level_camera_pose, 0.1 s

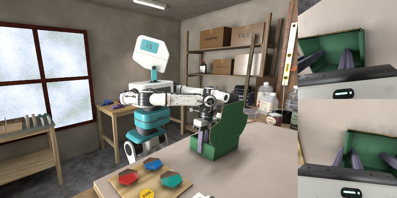R 262 438 735, -8 100 -5, 83 9 54, 27. L 383 449 815, -28 94 -19, 79 34 51, 0. Base. Camera 502, -1 22 98, 100 3 0
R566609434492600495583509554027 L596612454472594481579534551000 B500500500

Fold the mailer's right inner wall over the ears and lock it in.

R564611432487599493583515554000 L595614454471594482579534551000
